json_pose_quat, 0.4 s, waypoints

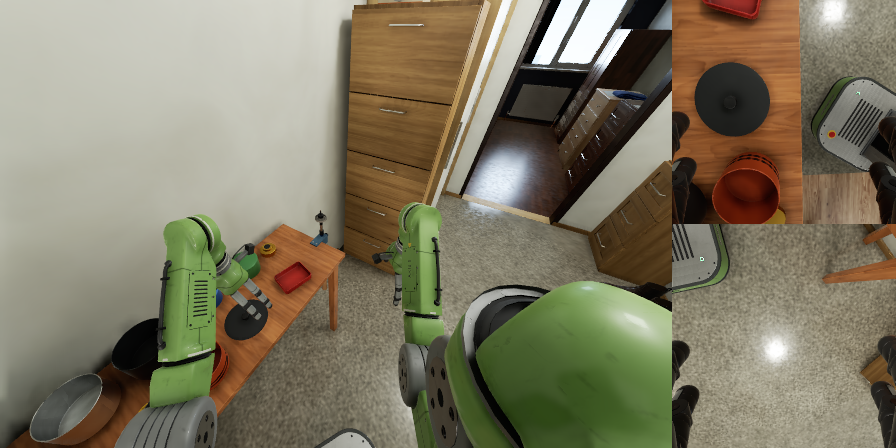R 407 -368 1022, 9 6 -99, 98 -18 8, 126, tips 18 -74 147, 18 74 147, -18 74 147, -18 -74 147. L 514 47 1060, 5 -14 -99, -88 -48 2, 126, tips 18 74 147, 18 -74 147, -18 -74 147, -18 74 147. Base. Head -25 41. Camera 107 -33 1612, 68 -32 -66, -43 -90 0
{"right": {"position": [0.407, -0.368, 1.022], "rotation": [0.006, 0.765, 0.641, 0.053], "gripper": 0.126, "thumb": [0.018, -0.074, 0.147], "index": [0.018, 0.074, 0.147], "middle": [-0.018, 0.074, 0.147], "ring": [-0.018, -0.074, 0.147]}, "left": {"position": [0.514, 0.047, 1.060], "rotation": [0.047, 0.858, -0.508, 0.056], "gripper": 0.126, "thumb": [0.018, 0.074, 0.147], "index": [0.018, -0.074, 0.147], "middle": [-0.018, -0.074, 0.147], "ring": [-0.018, 0.074, 0.147]}, "base": [0.000, 0.000, 0.000], "head": [-0.445, 0.720]}

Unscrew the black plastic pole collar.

{"right": {"position": [0.408, -0.369, 1.021], "rotation": [0.005, 0.765, 0.641, 0.054]}, "left": {"position": [0.515, 0.047, 1.059], "rotation": [0.047, 0.858, -0.509, 0.055]}, "base": [0.020, -0.045, 0.053]}
